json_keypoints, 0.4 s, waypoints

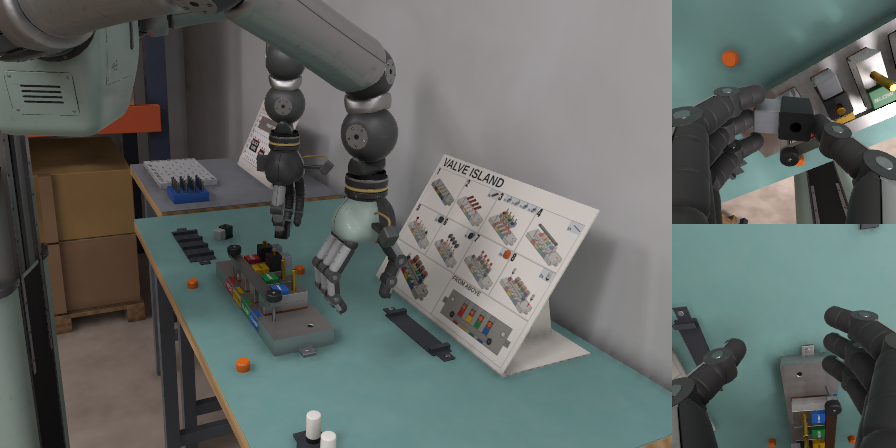R 522 -294 156, 0 0 -100, -95 -32 0, 64, tips 0 -41 145, 23 40 146, 0 40 147, -23 40 146. L 413 63 144, 0 1 -100, -25 -97 -1, 43, tips 0 30 145, 23 -23 146, 0 -31 147, -23 -24 146. Base. Camera 399 -1098 534, 10 94 -32, 100 -9 4
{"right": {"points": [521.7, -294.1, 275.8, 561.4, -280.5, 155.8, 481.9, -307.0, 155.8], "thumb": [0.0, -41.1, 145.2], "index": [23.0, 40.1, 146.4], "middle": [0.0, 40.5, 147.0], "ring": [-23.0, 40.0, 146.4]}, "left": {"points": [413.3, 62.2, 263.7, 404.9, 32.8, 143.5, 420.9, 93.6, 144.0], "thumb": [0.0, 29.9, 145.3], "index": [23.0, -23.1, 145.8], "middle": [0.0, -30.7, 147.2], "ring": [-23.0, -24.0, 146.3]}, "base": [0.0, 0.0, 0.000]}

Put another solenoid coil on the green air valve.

{"right": {"points": [521.8, -294.2, 275.8, 561.6, -280.3, 155.8, 481.8, -307.6, 155.8], "thumb": [0.0, -41.5, 145.2], "index": [23.0, 39.5, 146.7], "middle": [0.0, 40.2, 147.0], "ring": [-23.0, 39.5, 146.7]}, "left": {"points": [421.1, -21.4, 282.8, 401.1, -33.3, 162.7, 441.8, -8.2, 162.9], "thumb": [0.0, 23.8, 144.3], "index": [23.0, -23.2, 145.7], "middle": [0.0, -22.3, 145.5], "ring": [-23.0, -23.7, 146.3]}, "base": [0.0, 0.2, 0.000]}
